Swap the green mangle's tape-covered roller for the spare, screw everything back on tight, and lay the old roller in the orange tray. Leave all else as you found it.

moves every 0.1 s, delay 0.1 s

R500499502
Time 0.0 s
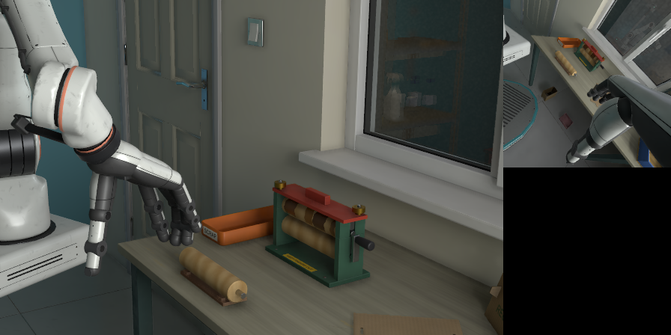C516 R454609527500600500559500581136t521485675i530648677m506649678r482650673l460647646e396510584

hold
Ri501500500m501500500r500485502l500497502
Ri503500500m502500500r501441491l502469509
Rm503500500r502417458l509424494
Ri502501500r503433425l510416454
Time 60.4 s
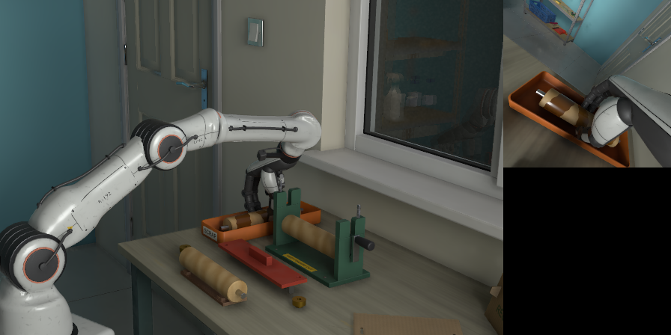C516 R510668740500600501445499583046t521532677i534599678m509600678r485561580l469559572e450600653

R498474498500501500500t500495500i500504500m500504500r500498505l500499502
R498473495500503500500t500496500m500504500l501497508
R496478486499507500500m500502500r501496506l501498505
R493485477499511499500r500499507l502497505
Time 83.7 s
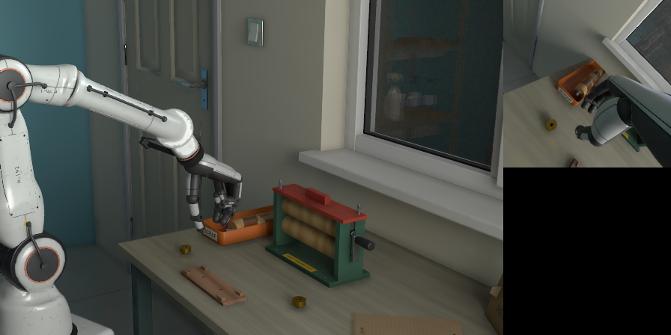C516 R472660694501600500566499575044t522533677i534599678m509599678r486557594l470556584e382558601

R465523506501496501500
R476516504500497501500
R486509502500498501500
R494503501
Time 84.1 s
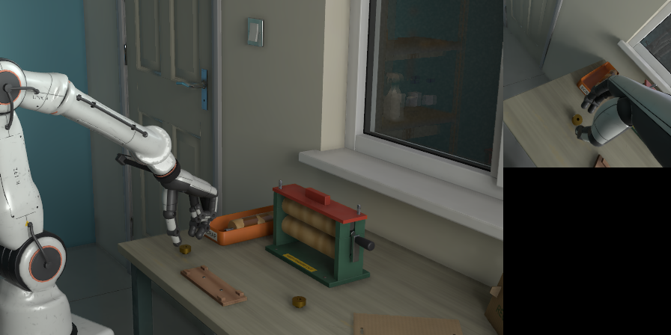C516 R461668696501600500563499578044t522533677i534599678m509599678r486557594l470556584e381558598

hold
hold
hold
R501505500t500506500i500496500m500496500
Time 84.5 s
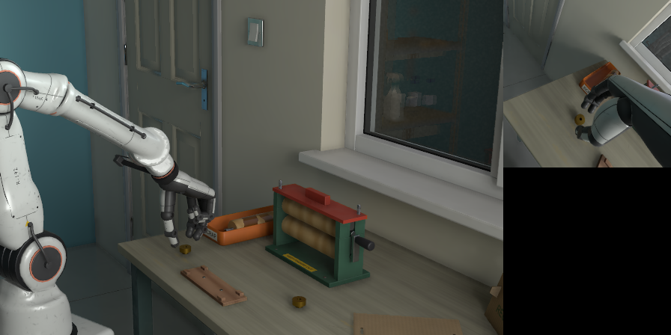C516 R460668696501600501562499578044t522533677i534599678m509599678r486557594l470556584e381558598

R501511500500500501500
R501513500t500505500i500496500m500496500
R501511500t499505500i500496500m500496500
R501508499t499504500i500496500m500496500
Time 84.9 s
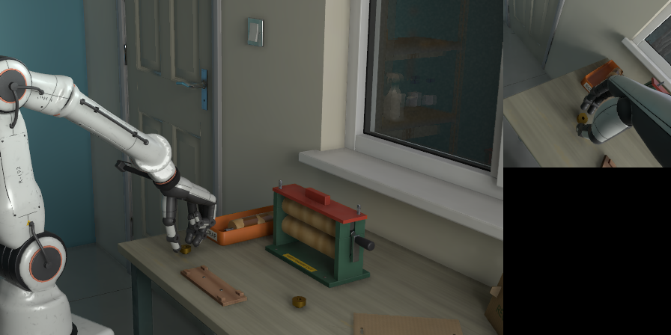C516 R460673696500600500562500578034t522539677i534595678m509594678r486557594l470556584e383558600

R500504499t500504500i500495500m500496500
R500501500t500504500i500495500m500496500
R500500500t500505500i500495500m500496500
Rt500500499i500495500m500495500
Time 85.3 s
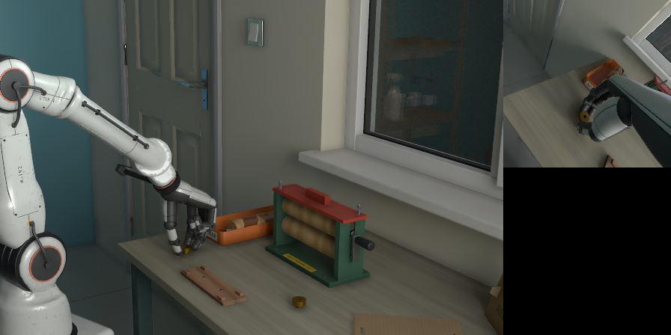C516 R460675696500600501562500578023t521544677i534589678m509589678r486557594l470556584e384558601

Rt500506498i499498499m500498499
Rt502518495i498494498m500494497r500501497l500500497
Rt503530490i498489496m499490495r500500496
Rt503531489i498486495m499486494r500500496l501501496
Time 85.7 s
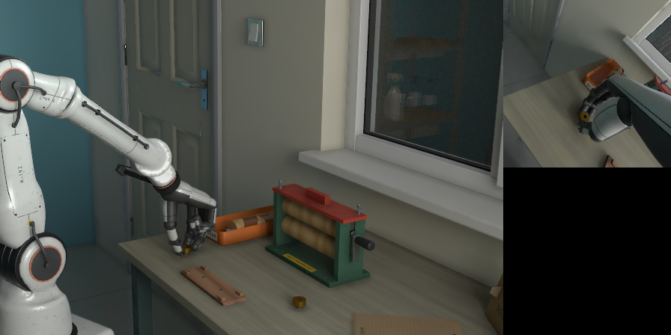C516 R460675696500600501562500578019t521547676i534587678m509588678r486557591l470556582e384558601

R501498500i498485495r500500496l501501496
R501490500t504528490i497485495m500485494r500500496
R504481500500499500500r500501496l500501497
R514474502500496500500r500501496l500501497
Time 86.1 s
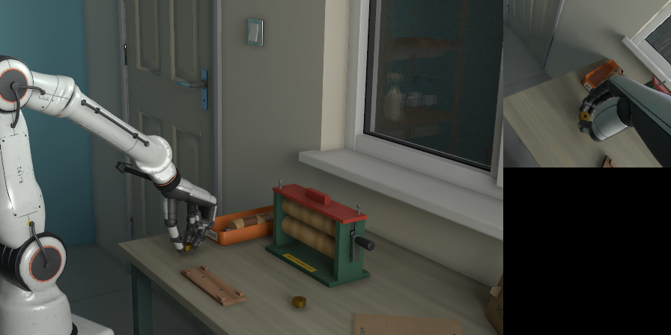C516 R461672696500600501562499578018t520548676i534587678m508588678r486557587l470557578e383558601

R525470504500494501500
R533469505500493501500r500501496l500501497
R537468505500492500500
R539467505500491500500
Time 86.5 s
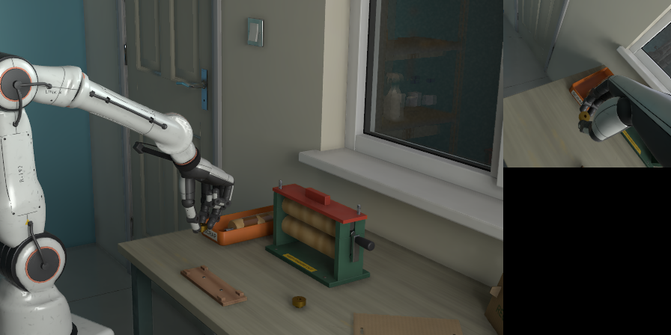C516 R473659698499600500555500584018t520548676i534587678m509588678r486558582l469558574e385557604

R538468505500491500500r499502498l500501498
R539467506500491500500
R538467506500491499500
R538468505500492499500t505528490r500502499
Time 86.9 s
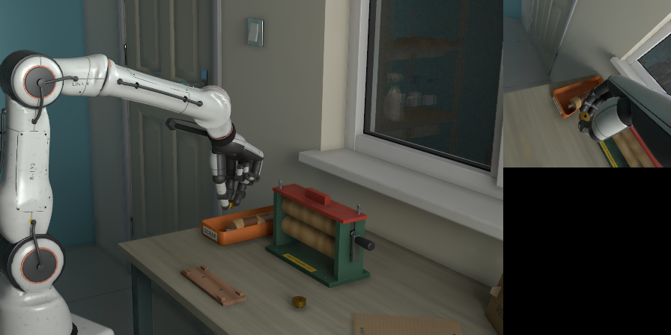C516 R490644700499600500542501591018t520548676i534587678m509588678r485560580l469559572e396558612

R538468505501492500500
R538469506501491500500
R539470505500491500500
R537476505500492500500
